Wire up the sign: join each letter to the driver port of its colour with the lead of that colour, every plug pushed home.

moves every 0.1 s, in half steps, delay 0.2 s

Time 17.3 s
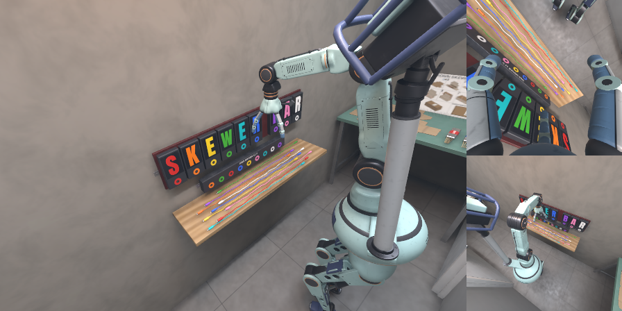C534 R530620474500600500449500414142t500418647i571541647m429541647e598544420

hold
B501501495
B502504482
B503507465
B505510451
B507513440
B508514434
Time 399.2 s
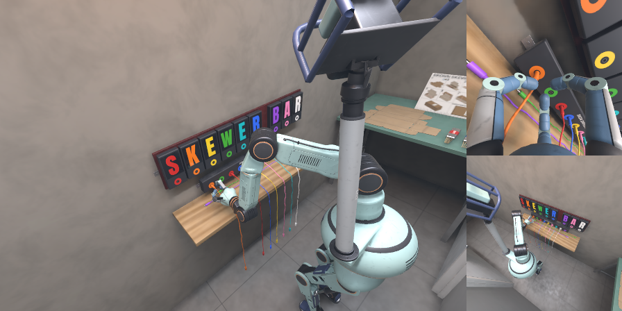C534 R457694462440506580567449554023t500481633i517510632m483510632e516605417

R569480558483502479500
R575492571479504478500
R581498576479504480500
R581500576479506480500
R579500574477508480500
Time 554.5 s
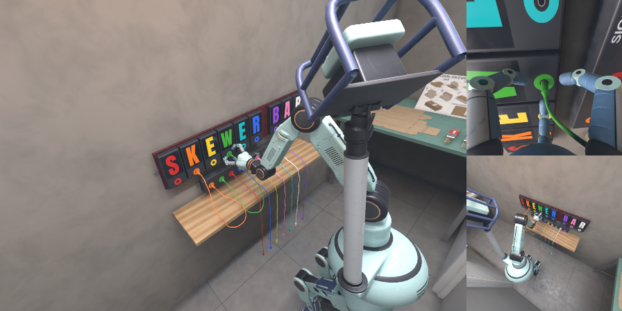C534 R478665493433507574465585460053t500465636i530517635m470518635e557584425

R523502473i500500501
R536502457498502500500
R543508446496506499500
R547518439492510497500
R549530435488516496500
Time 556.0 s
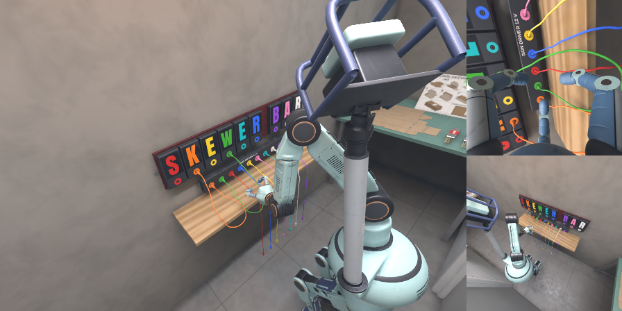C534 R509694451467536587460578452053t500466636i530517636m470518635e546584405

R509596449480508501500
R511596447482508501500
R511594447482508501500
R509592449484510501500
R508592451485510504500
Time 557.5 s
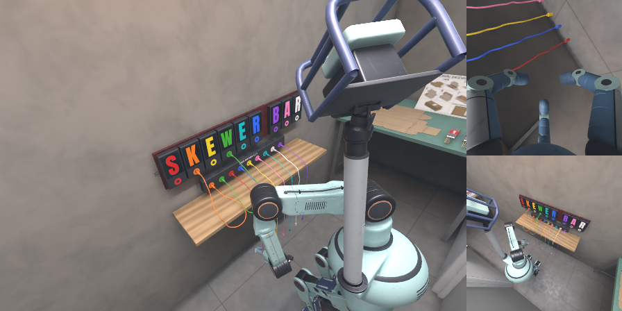C534 R517770416487566574435551443053t500466636i530517636m470518635e513643382

R493598543487520504500
R493598543487518506500
R493598543487518508500
R493598543488516508500
R493594541488514508500
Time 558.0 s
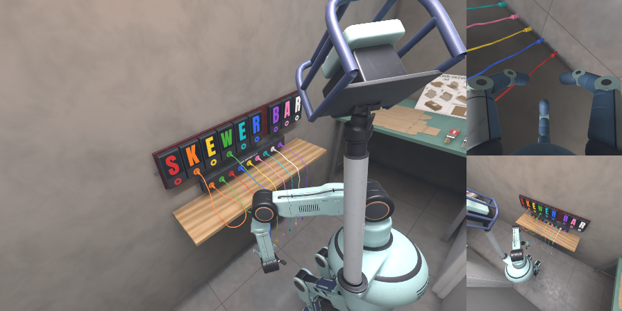C534 R515798428498574567423542451053t500466636i530517636m470518635e513665397

R495592542490514511500
R496576534492512509500
R498554524495508507500
R498528512497502506500
R499512504
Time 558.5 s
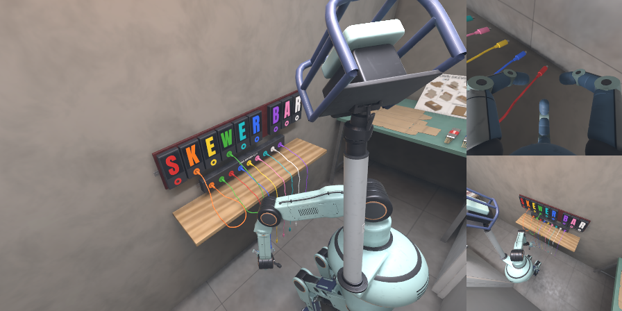C534 R514825440502580560414531461053t500466636i530517636m470518635e521687409

hold
hold
R500502510t500504498i496498497m505497498
R500506522t500505497
R498512534i496498497
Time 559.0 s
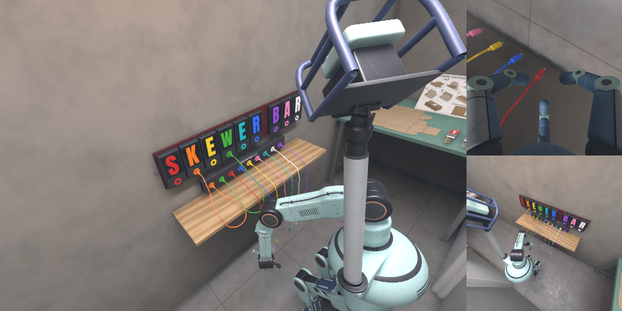C534 R514827441501581559413529461053t500466636i530517636m470517635e522690410

R499518540i497498499m502499499
R500520535i496497499m504498499
R500522524t500501500m503498499
R500524514t500498501i499499500m501499499
R499524506t500506497i491495496m509495495
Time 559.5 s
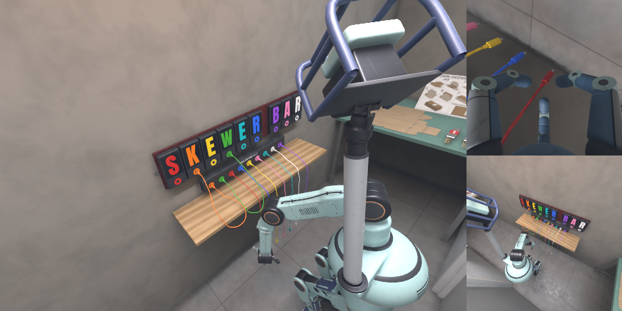C534 R513831449501581559413529461042t500470633i525514633m475514633e526694415

R500520502t500502499i499500500m501500500
R500512502t500507497i494497497m506496497
R500506500t500500501i503502502m497502502
hold
Ri504502502
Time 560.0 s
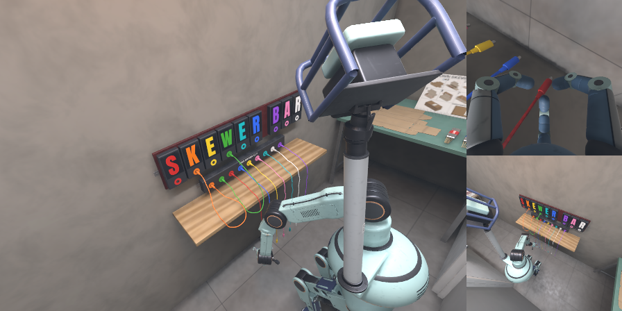C534 R513837451501581559413529461029t500476631i518511630m482511630e529700415

Rm498501501
Rt500506500i496498500m504498500
R502498498m504498500
Rt500505500m504497500
Rt500503500i496497500m504497500
R500500498t500503500i496497500m504498500
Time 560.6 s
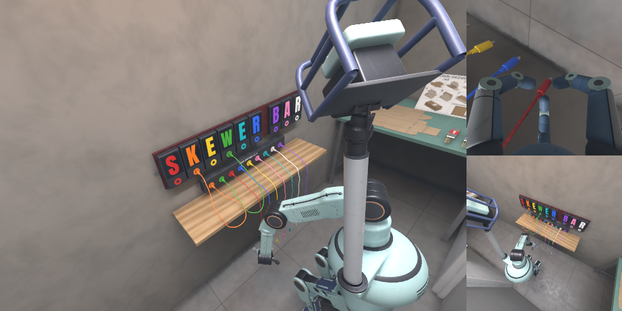C534 R513837451501581559413529461030t500477632i520512633m480512632e529700415

Rt500503500i496497500m504498500
Rt500503500i496498500m504498500
Rt500504500i496498500m504498500
Rt500504500i496498500m504497500
Rt500504500i496498500m504497500
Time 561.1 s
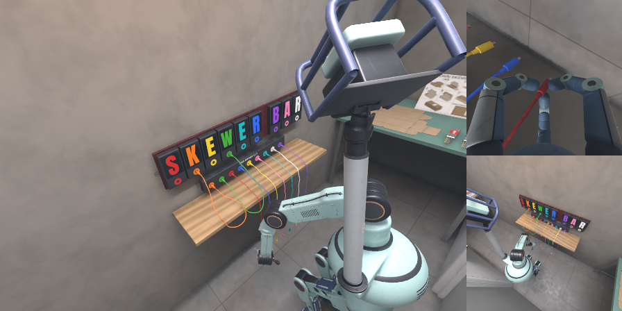C534 R514837451501581559413529461016t500483632i514508633m486508632e529700415

R500498500t500499500i496498500m499500500
R500494500t500503497i495497496m505497496
R500492500t500511492i487493488m515491487
R500488500t500517488i481489481m522487480
R500486500t500513492i486492488m517490486
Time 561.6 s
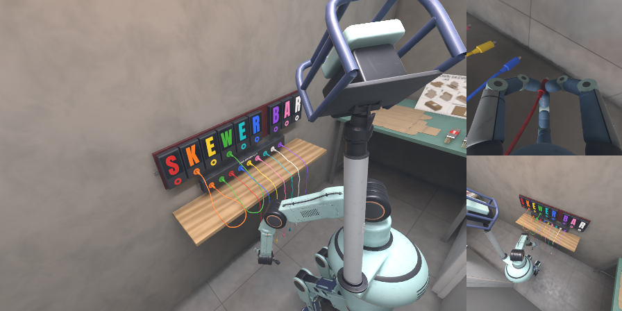C534 R514836451501581559413529461009t500485632i509505633m489507633e529699415

Rm516489486
hold
R502500500
hold
hold
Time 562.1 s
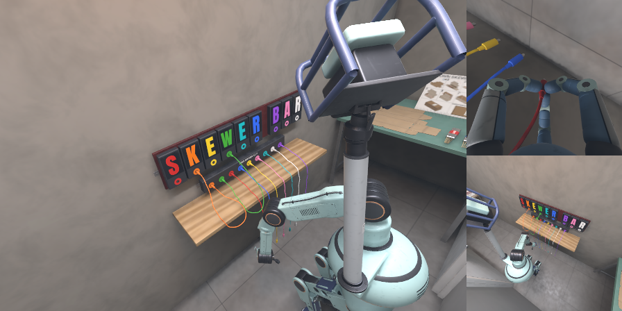C534 R514834451501581559413529461006t500487632i508505631m490507632e527697416

hold
hold
hold
hold
hold
Rt500512491m516488484
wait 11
Ri487492489m516487484
hold
hold
hold
hold
hold
hold
hold
hold
hold
hold
Ri487492490
hold
hold
hold
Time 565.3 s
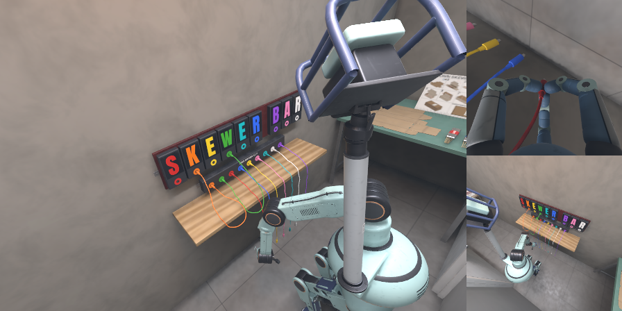C534 R514834451501581559413529461006t500487632i508505631m490506632e527697416

hold
hold
R497484493500504502500t500514490i487492489m517486482
R492466487499510506500t500514489i486491488m518486481
R484440477498516512500
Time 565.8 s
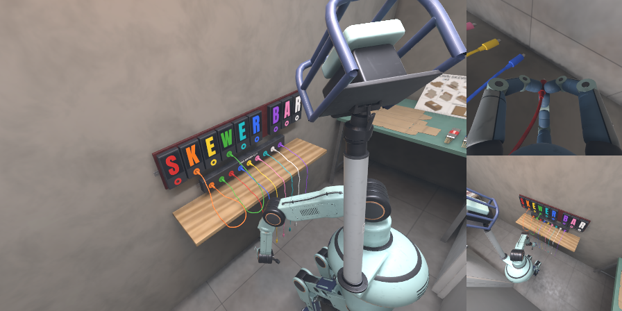C534 R514833451501581559413529461006t500487632i508504631m490506632e527697416

R481418470499520518500
R479406466500522522500t500515488i484491487m519485479
R478400462500524524500t500517486i482489484m522484476
R478400462500524524500t499519484i480488481m524483473
R478400462500524526500t499520483i479487479m524483471
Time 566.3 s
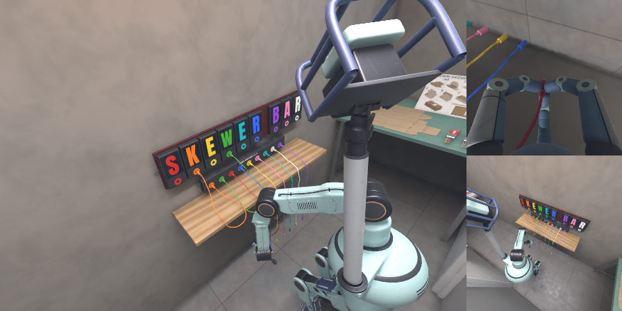C534 R510816444498581558405516474006t500487632i508504631m490506632e519678414

R478400462499524528500
R480404464499524528500
R480406464497522530500
R479410466497522530500
R479410466497522532500t500521483i476486473m527485472
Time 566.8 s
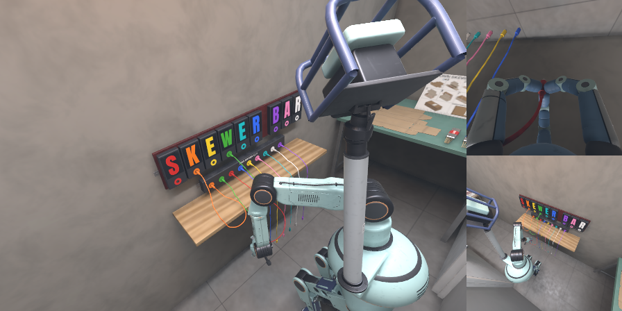C534 R503786433489580559401487498006t500487632i508504631m490506632e514651406

R481412466495520532500
R481414468495520532500
R481418468493520531500
R483422469493520531500
R483422471491518531500
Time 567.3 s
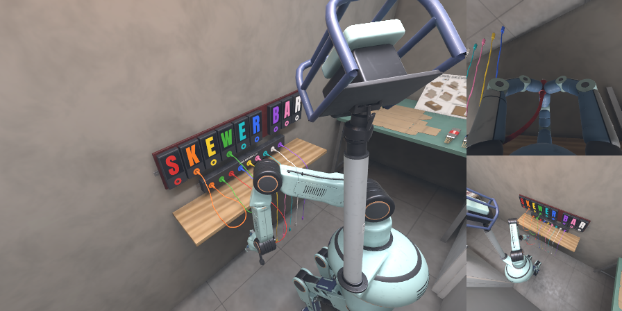C534 R497761423476578558411459518006t500488632i508505631m490507633e517628399

R482422473491518531500
R482420475490516533500
R476418476495514532500
R471412479497512532500
R466408482499510532500
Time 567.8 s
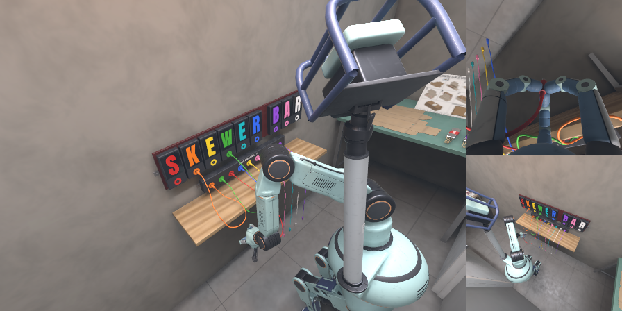C534 R491739415462573557431437536006t500488632i508505631m490507633e524609393

R462404484499510532500
R462402484499510532500
R460400483498510536500
R462402486496510536500
R462404486496510536500
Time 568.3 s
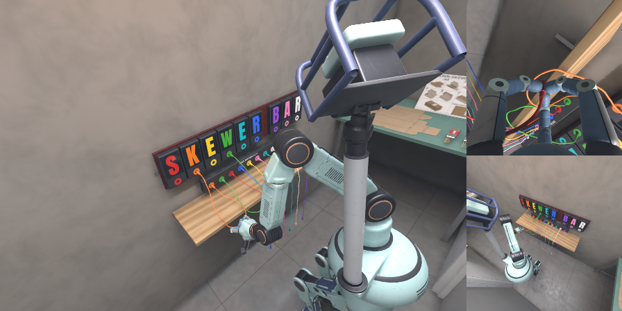C534 R481712410447561560458421544006t500488632i508505631m490507633e535593389

R462406486496510536500
R462406484494510537500
R464410484492510535500
R464408486492510535500
R464412488492510535500
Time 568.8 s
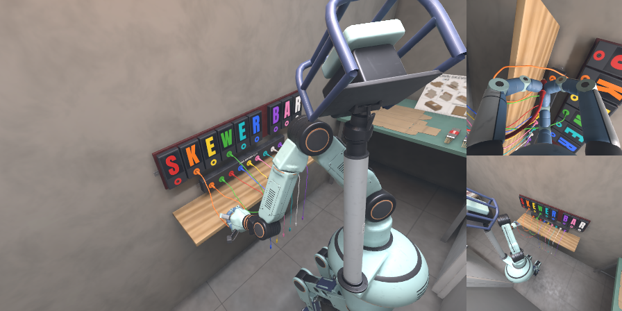C534 R471688407436545562488414550006t500488632i508504631m490507633e547582387

R461420491492510535500
R450436506492512535500
R441458525490516533500
R429482547491518531500
R421500562493518531500
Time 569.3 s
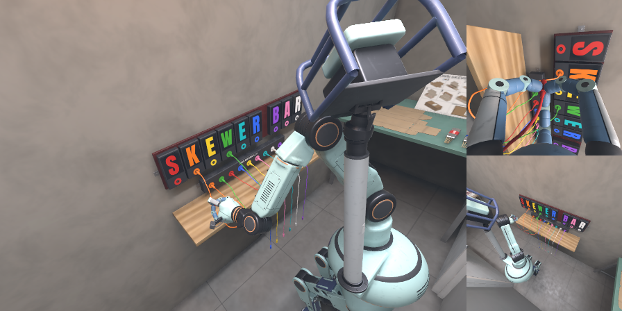C534 R460665405431529566521420557006t500488632i508504631m490507633e552578387

R418508567492516533500
R418510567492514533500
R418510567494514534500
R422510564495512532500
R436510558496506524500
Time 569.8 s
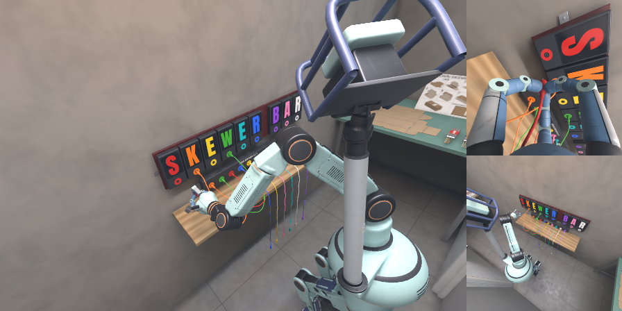C534 R437663423437513577556439556006t500488632i508504631m490507633e537591389

R449506552499504516500
R465502537
R480502523
R492500509500498500500
hold
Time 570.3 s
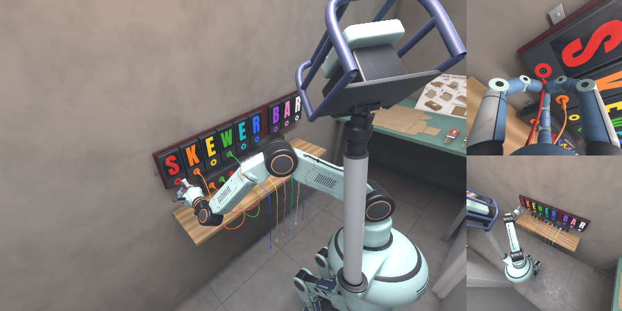C534 R423664436440505580568450553006t500488632i508504631m490507633e527605394

hold
hold
hold
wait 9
R495500505498500500500t500523480i473485469m529482466
R488500510496500497500t500524478i472484466m530481463
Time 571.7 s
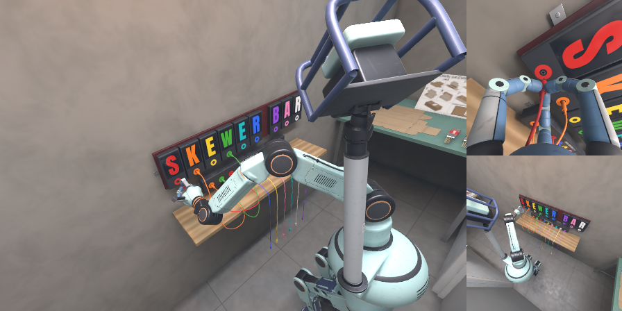C534 R422664437440505580568450554006t500488632i508504631m490507633e526605394

R485498518496500497500t500525478m530481462
R483498519496500497500
R483498519496500497500
R485500518
R487500520
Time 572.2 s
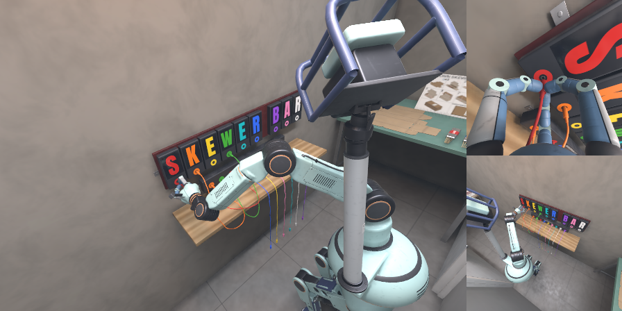C534 R418664441440508580567450555006t500488632i508505631m490507633e526606396

R484500524
R484500522
R486500520
hold
R486500520
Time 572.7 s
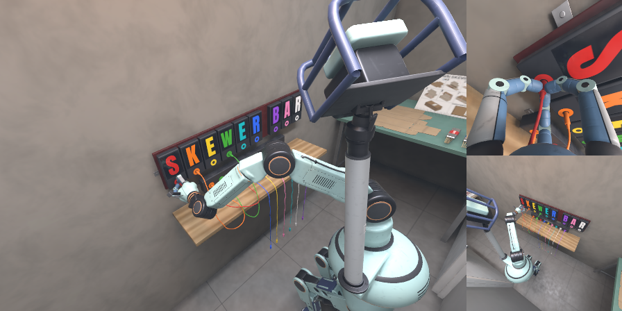C534 R417664443440509579566450556006t500488632i508505631m490507633e525608397

hold
hold
R494500509
R500500500
R502500500
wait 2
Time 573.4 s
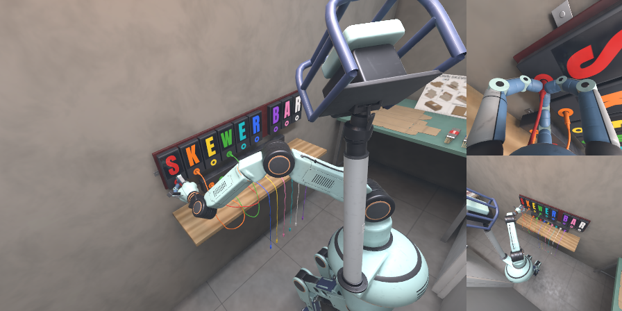C534 R417664442440509579566450556006t500488632i508505631m490507633e525608397

Rt500514490i483490485m519488484
Rt500499500i499500500m501500500
Rt500498500i502501500m499501500
Rt500496500i504502500m496502500
Rt500490500i510506500m491505499
R500500500t500478501i520512502m480510500
Rt500481503i518511504m483509503
Rt500490502
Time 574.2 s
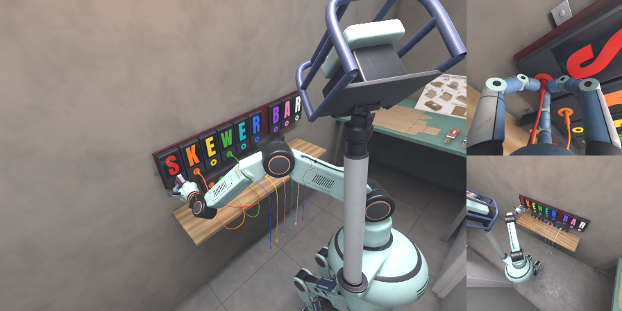C534 R417664443440509580567450556012t500484633i510506632m488508633e525608397

Ri505503502m496502502
Rm499500500
R503500494
R510500488i501500500
R523500473
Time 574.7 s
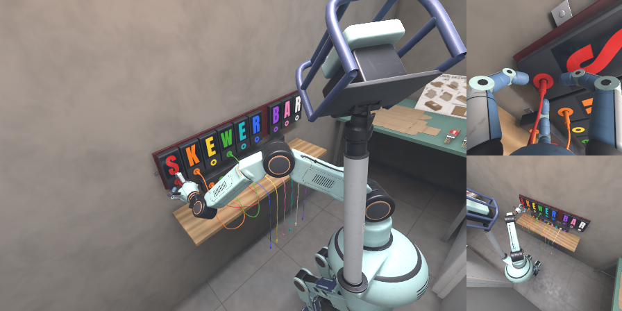C534 R417664442440509579566450556053t500465635i529517636m470518636e525607397

R535502459
R547506449501498496500
R556514444499494492500
R566526442500490486500
R576534446499488482500
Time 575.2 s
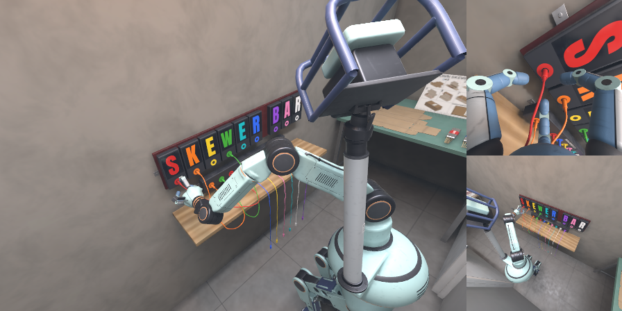C534 R424665434439509579566450556053t500465635i530517636m470517636e528602393

R580542446499484480500
R579544450499484480500
R578550458500486478500
R578560470502486476500
R575570486504488474500
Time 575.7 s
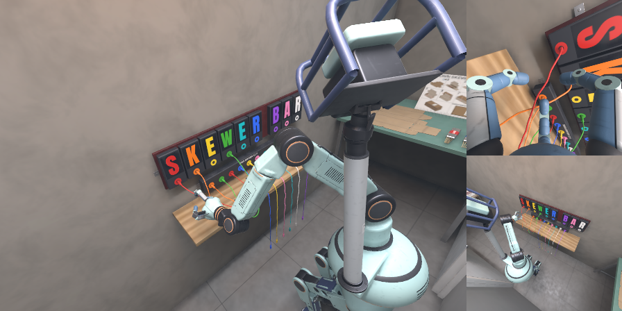C534 R442673420432518571551441563053t500465635i530517636m470517636e536592390

R571576500507490473500
R568580505507490473500
R570580508507490473500
R569580510505492472500
R567578509504492474500
